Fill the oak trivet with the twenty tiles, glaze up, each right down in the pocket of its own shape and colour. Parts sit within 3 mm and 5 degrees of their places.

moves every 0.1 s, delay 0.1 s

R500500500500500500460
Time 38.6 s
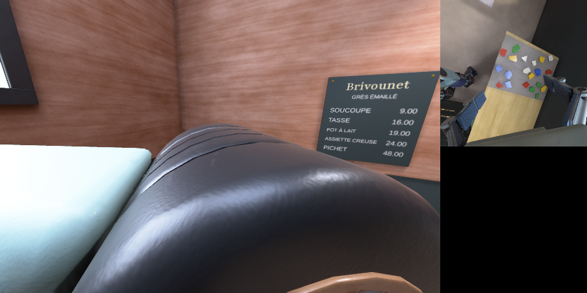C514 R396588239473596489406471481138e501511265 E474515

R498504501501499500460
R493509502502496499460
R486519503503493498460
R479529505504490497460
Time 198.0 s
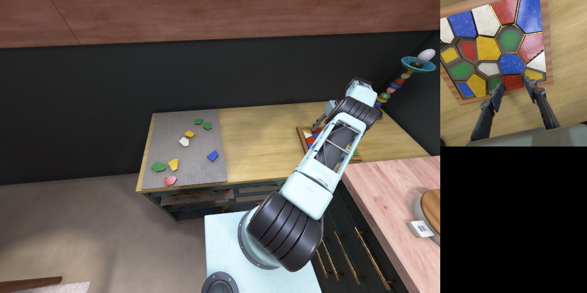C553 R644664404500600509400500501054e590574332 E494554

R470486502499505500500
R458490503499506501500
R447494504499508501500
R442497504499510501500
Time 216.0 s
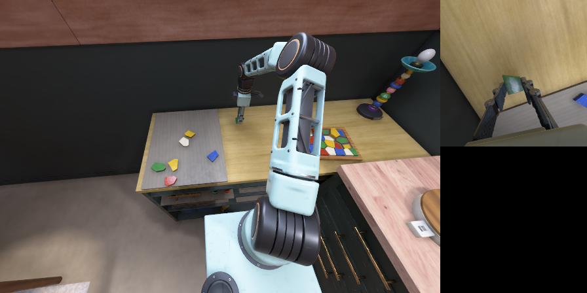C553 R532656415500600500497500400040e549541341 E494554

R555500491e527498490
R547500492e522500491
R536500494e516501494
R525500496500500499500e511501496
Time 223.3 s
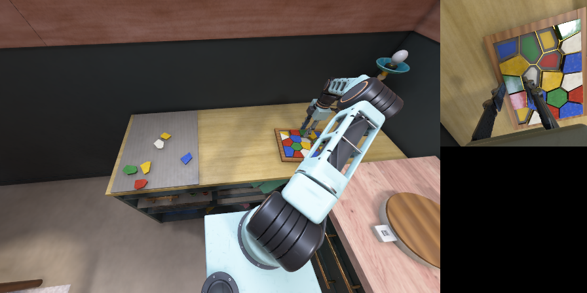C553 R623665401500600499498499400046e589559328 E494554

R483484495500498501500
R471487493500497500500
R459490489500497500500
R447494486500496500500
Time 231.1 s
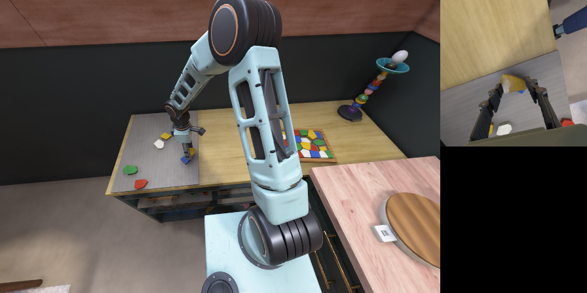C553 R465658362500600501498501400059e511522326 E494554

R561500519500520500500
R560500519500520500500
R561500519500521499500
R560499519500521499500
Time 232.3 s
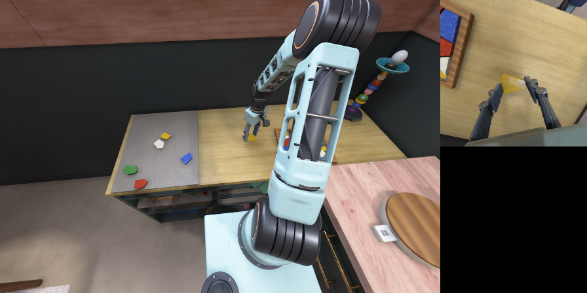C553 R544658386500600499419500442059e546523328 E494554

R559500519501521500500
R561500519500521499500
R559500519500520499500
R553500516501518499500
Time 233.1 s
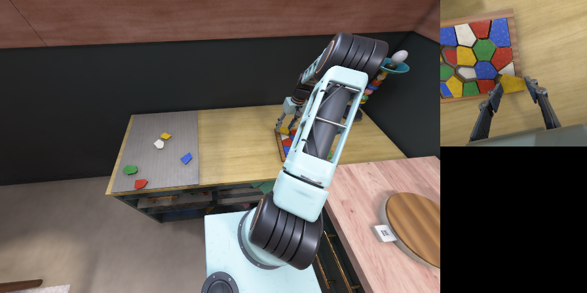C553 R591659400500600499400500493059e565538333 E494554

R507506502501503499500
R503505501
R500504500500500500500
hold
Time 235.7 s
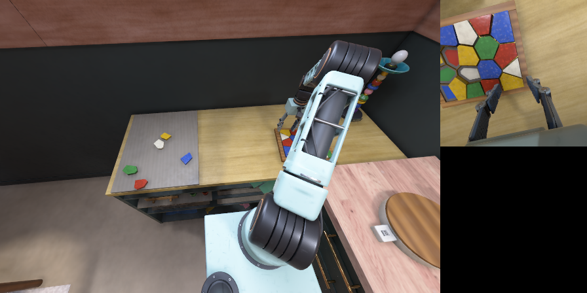C553 R593661401500600499400500499068e566542335 E494554

R461492488500496500500
R451495485500495500500
R445497483500494500500
R443499482500494501500
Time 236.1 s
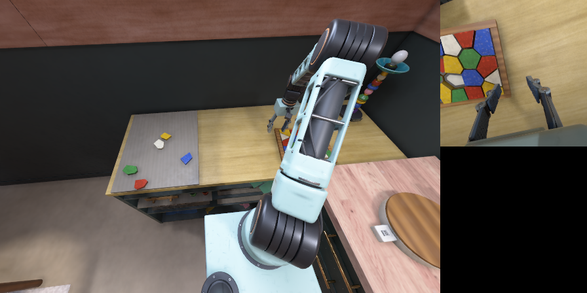C553 R575658396500600500400500492068e558532332 E494554

R443500482501494501500
R442500482501494501500
R443500482500494500500
R444500483500494500500
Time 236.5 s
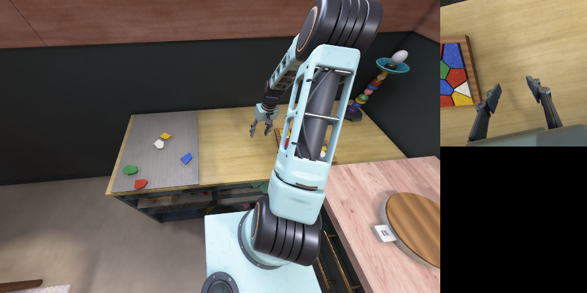C553 R550658388500600502401500483068e547523328 E494554

R443500483500494501500
R444500482500494501500
R444500483500494501500
R443500482500494501500
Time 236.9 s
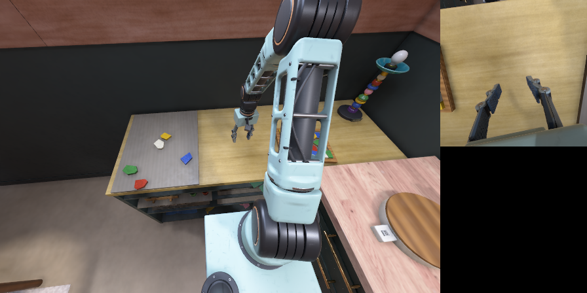C553 R525658380499600502403500474068e534519325 E494554

R444500482500494500500
R443500482501494500500
R444500483501495501500
R443500483500495501500
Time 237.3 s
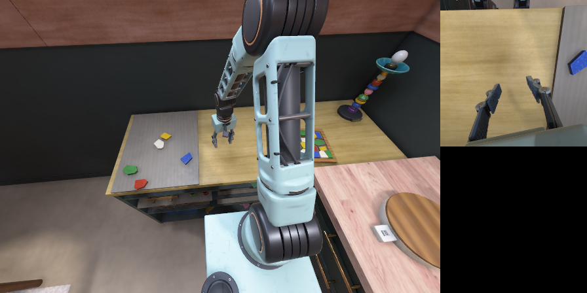C553 R500658373499600504406500465068e521516322 E494554

R444500483500494500500
R444500482501494500500
R445500482501494501500e476504494
R449501484500494501500
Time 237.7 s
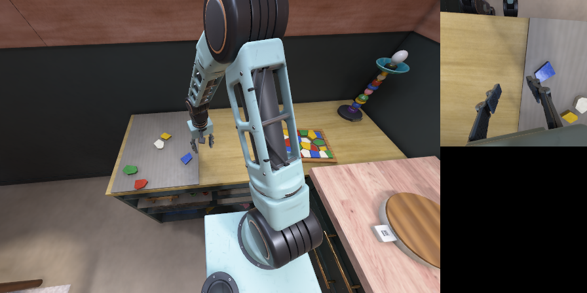C553 R476658365499600505409501458068e508517319 E494554

R457503487500496501500
R466505490501497501500
R477507492501497500500
R486509496
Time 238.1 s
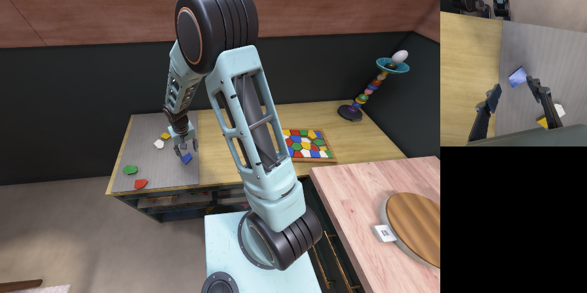C553 R459659360498600505412501452068e498519317 E494554

R493510499
R498509500
R500507500500500501500
hold
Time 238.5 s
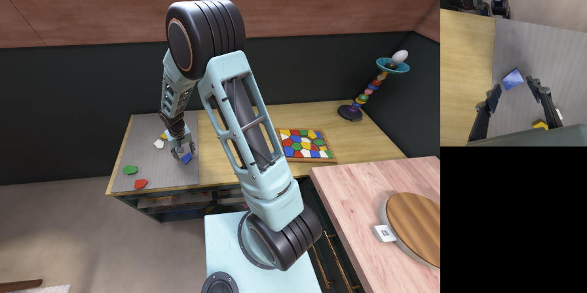C553 R456663359498600506413501451068e494522318 E494554

hold
hold
R500505501500500500503
R500511501
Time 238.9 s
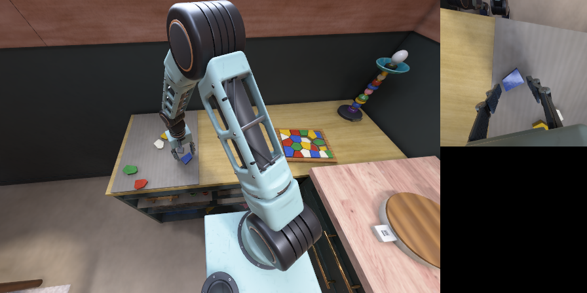C553 R456664359498600505413501451068e494523319 E494554

R500512500
R500508500
R500504500
hold
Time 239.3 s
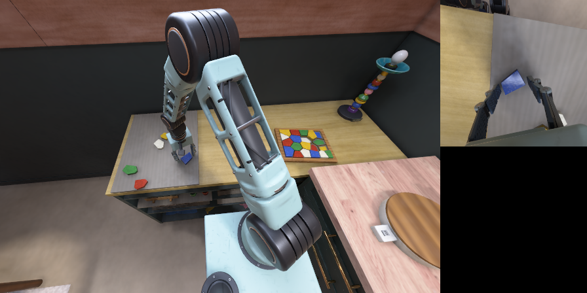C553 R456668359498600505413501451071e493525320 E494554

hold
hold
R500500500500500500478
hold
hold
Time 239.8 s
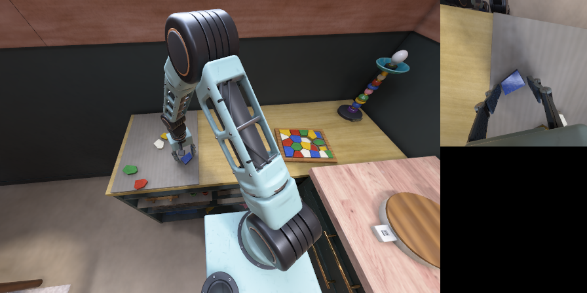C553 R456668359498600505413501451068e493525320 E494554

hold
hold
hold
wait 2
R500493500
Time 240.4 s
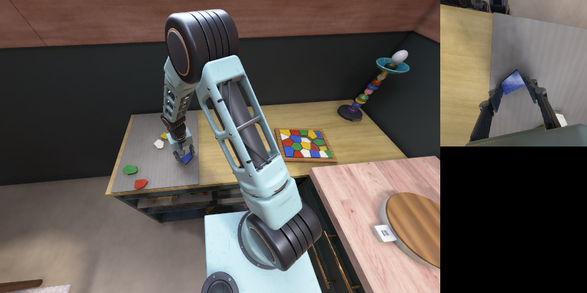C553 R456668359498600505413501451057e493525320 E494554

R502486500
R508482502499503500500
R517483504499506500500
R529486506499510500500
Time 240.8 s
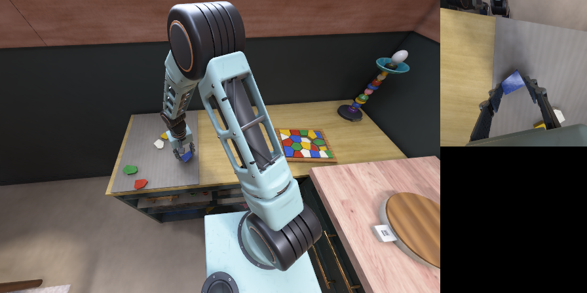C553 R457663360498600505412501453057e495522319 E494554

R541490508499515500500
R552494511499519500500
R558497513499521500500
R560498513499521500500
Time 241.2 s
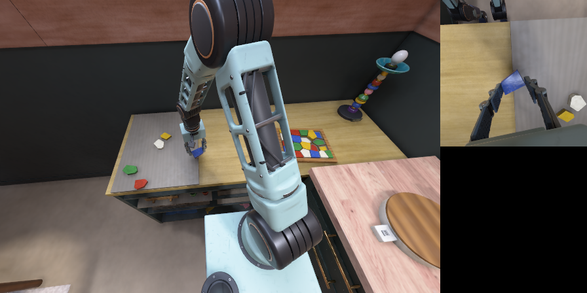C553 R474659363498600504404500472057e505517318 E494554

R561499513499521499500
R562500514499522499500
R560501513499522499500
R561500513499522499500
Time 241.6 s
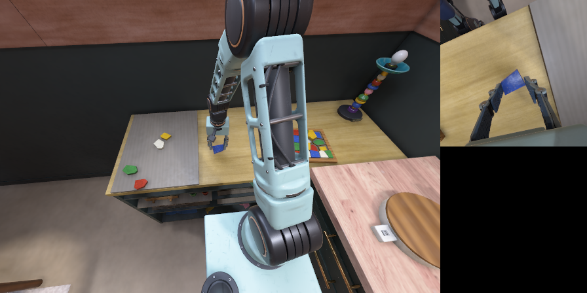C553 R501658369499600503400499505057e516515319 E494554

R561500513500521499500
R561500513500522499500
R559500513500521499500
R561499514500522499500
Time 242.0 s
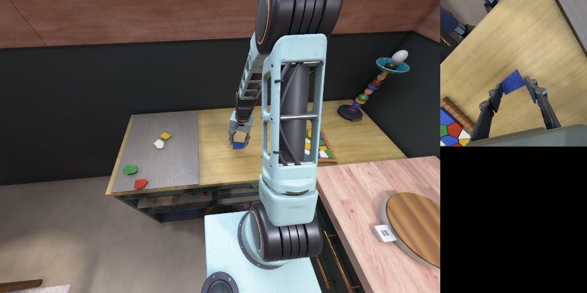C553 R527658374501600502407500537057e526516322 E494554

R562500513500522499500
R561500513500521499500
R561500514500521499500
R561500513500522499500
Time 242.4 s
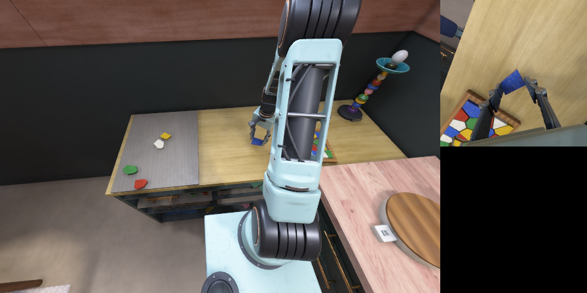C553 R554658380502600501424501565057e537520326 E494554

R560500513500522499500
R561500513501522499500
R560500513501521499500
R560500513501521498500
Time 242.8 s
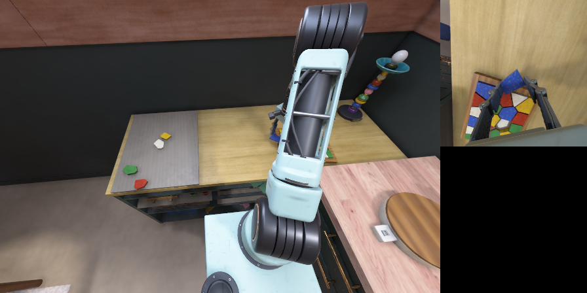C553 R581658386503600500450502586057e547527331 E494554

R560500513500521498500
R561500513500522499500
R561500514501522499500
R561500513502521498500
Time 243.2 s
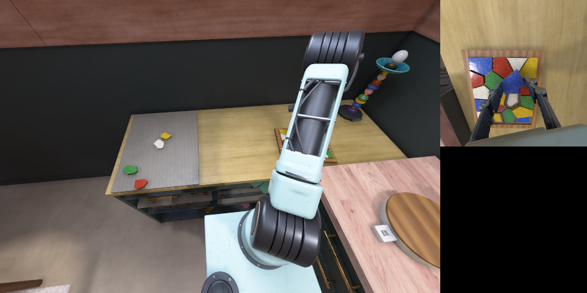C553 R607658391504600498480503598057e558538336 E494554

R560500513502521498500
R555500512501519498500
R549501511501517498500
R536502509502513498500
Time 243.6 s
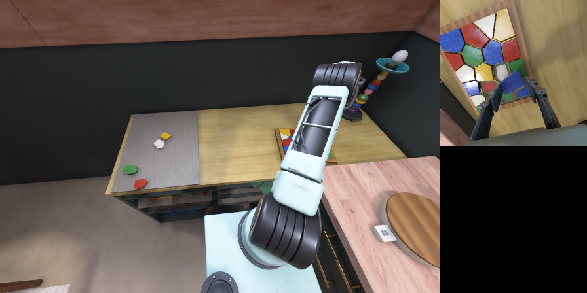C553 R632659396506600497512502599057e572556339 E494554

R525504506502508499500
R515505504501505499500
R508506503
R503505502
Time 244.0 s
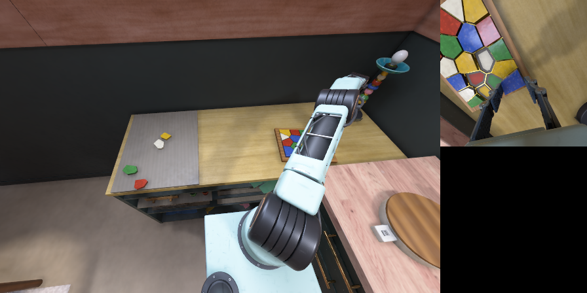C553 R644661399506600498526501596057e581571338 E494554

R501504501
R500502500
hold
hold
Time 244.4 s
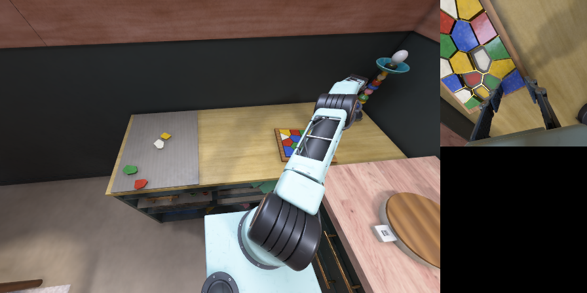C553 R645663399507600498527500596057e582573338 E494554

hold
R500504500
R500508499500501501500
R500510499
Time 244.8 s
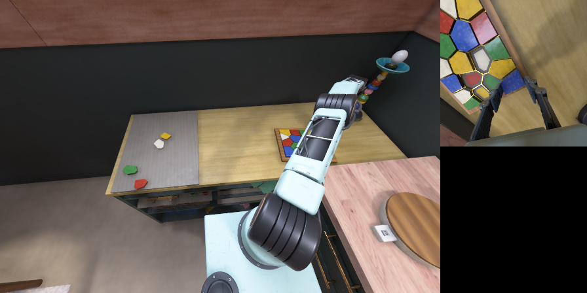C553 R645664399507600498527500596057e582573338 E494554

R500508500
R500505500
R501503500
hold
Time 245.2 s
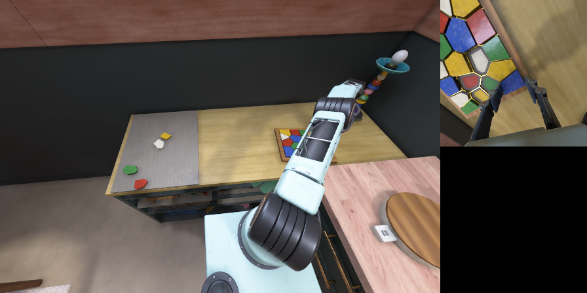C553 R645667399506600498527501596057e583576338 E494554

hold
hold
R499500500500500500510
R500500500500500500507
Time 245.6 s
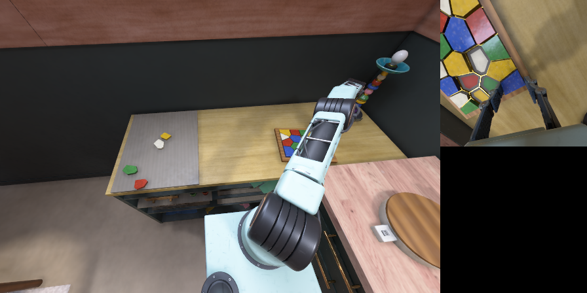C553 R645667399506600498527500596057e583577338 E494554

hold
R500500500
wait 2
R500494500
R499487500
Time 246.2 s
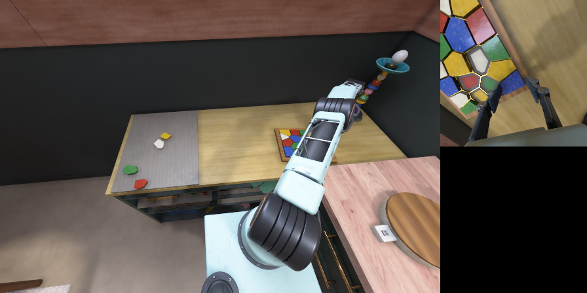C553 R645667399506600498527500596064e583577338 E494554

R492483500500498500500
R482484500499497500500
R468486500499496500500
R456490499500494500500
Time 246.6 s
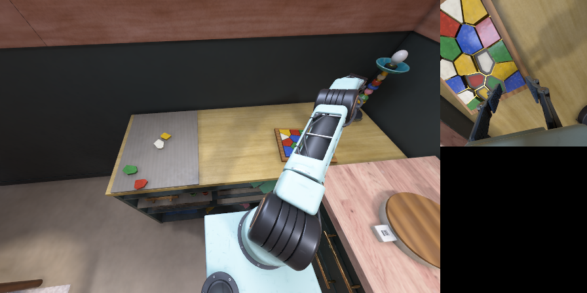C553 R641661399506600498525501597064e579568339 E494554

R445494499500492501500
R439496499499491501500
R437499499499491501500
R436500498499491501500
